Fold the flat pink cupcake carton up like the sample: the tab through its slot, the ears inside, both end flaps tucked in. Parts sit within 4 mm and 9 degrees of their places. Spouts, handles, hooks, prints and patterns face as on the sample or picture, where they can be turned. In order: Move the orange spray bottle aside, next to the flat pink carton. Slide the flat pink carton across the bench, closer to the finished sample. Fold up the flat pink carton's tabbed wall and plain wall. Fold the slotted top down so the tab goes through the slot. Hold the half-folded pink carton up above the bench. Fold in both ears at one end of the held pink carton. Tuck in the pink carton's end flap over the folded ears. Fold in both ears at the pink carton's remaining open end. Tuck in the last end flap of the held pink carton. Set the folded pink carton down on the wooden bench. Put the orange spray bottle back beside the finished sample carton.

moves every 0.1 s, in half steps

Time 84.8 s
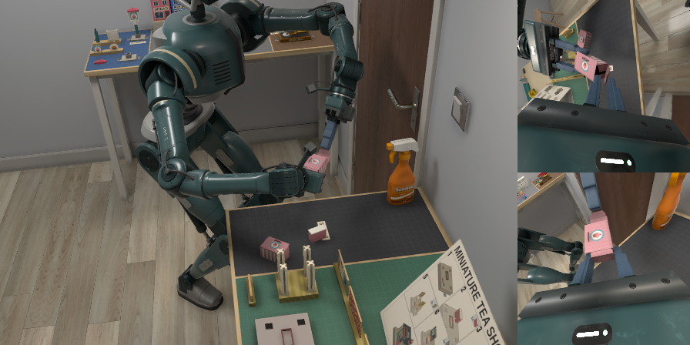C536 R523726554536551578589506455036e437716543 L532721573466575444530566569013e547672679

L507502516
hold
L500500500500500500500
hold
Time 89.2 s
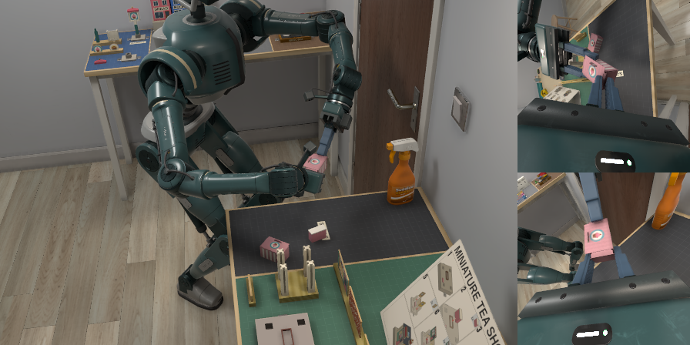C536 R523726554536551578589507455036e437716543 L529722566463568437527573563008e546677675

L507492514
L512484520502498501500
L512484520505490509500
L509486518509482521500
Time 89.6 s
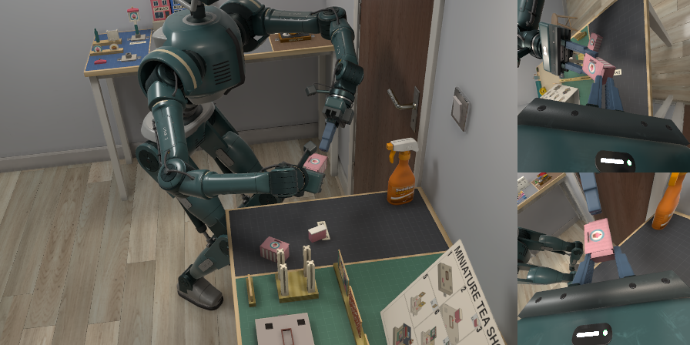C536 R523726554536551578589506455036e437716543 L531720569463568437522573565008e548675679

L508488515514468533500
L505492512520456545500
L504494508524450552500e502480510
L503494505526450553540e499476507
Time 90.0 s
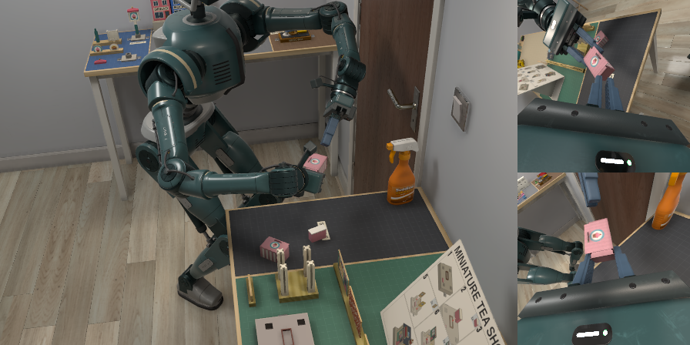C536 R523726554536551578589507455036e437716543 L532718572461565435478562575008e549672683

L500498503526452550500
L500502500524456546500
L500506497524460543500
L498508499525460542500
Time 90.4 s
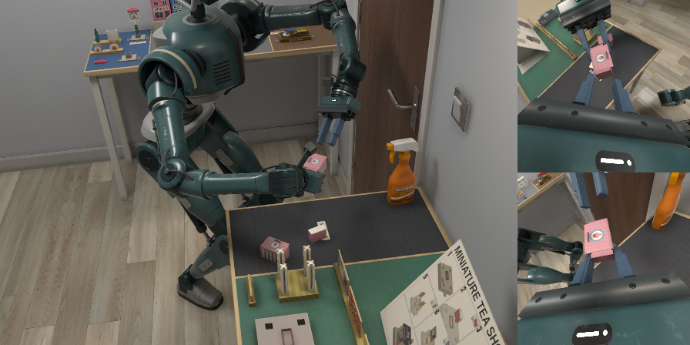C536 R523726554536551578589507455036e437716543 L532718572461564433435532569038e549669683

L498512496525460542500
L498514496523462541500
L498514496520470532500
L497510497515478523500
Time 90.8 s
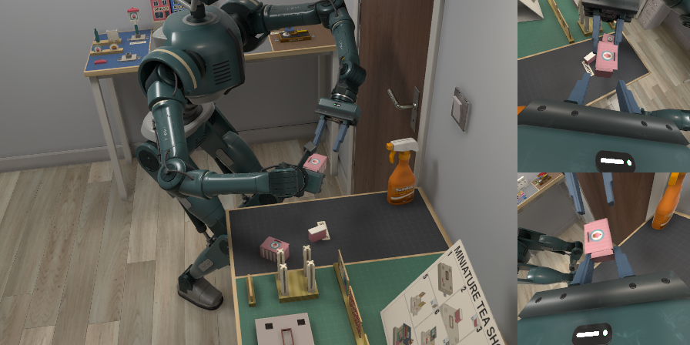C536 R523726554536551578589507455036e437716543 L532721571461564434413499550048e548667681

L497506497508488512500
hold
hold
hold
hold
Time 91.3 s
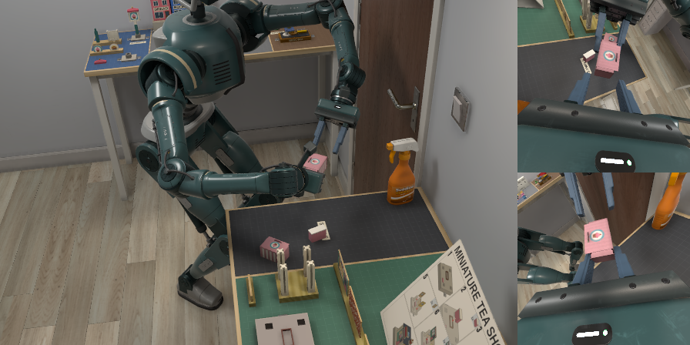C536 R523726554536551578589507455036e437716543 L531721571461564434411493545048e547667680

L482506506
L464514512501500498500
L465520502
L474522491
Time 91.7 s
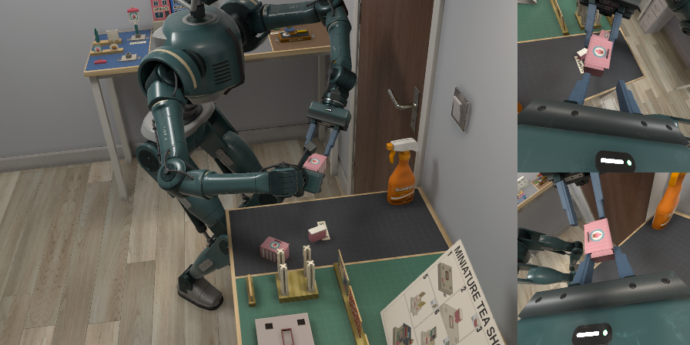C536 R523726554536551578589506455036e437716543 L525725572462565434411493545048e547666680

L483514489
L492504491
L498500493
L497500495
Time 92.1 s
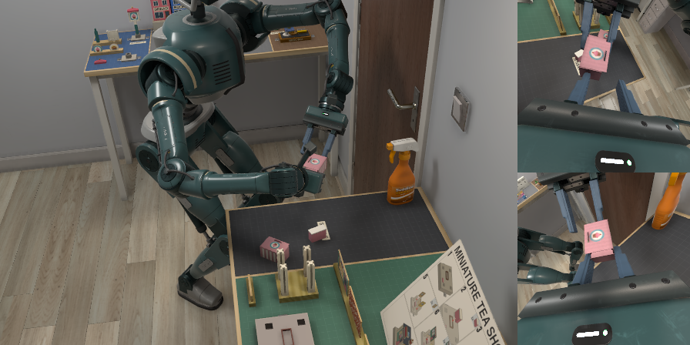C536 R523726553536551578589507455036e437716543 L523726570462565434411493545048e546667678

hold
R502500501
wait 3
L500500500
L502500501500502500500
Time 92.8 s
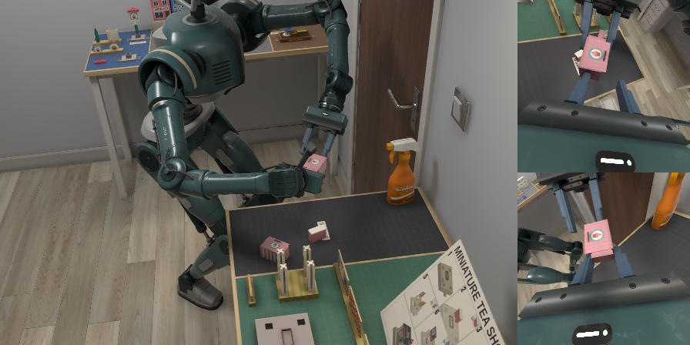C536 R523726553536551578589507455036e437716543 L523726570462565434411493545048e546666678

L500500503
hold
L502500501
hold
